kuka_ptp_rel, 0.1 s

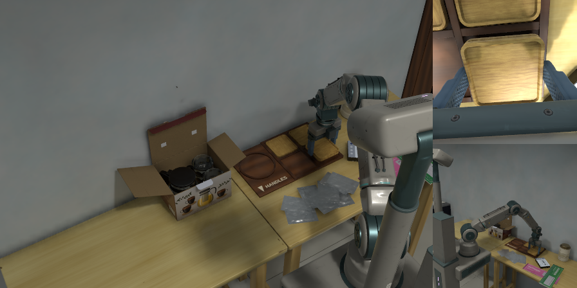R joints 31 59 8 79 -10 43 -20, 608 -265 788, 0 0 -100, 2 -100 0, 90. Torso joints 527. Base. Camera -489 733 2214, 64 -33 -70, -49 -87 -3

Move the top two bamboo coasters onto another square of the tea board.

PTP_REL {A1 0.00, A2 0.09, A3 -0.03, A4 0.14, A5 -0.01, A6 -0.23, A7 0.01}
GRIP(81.6)
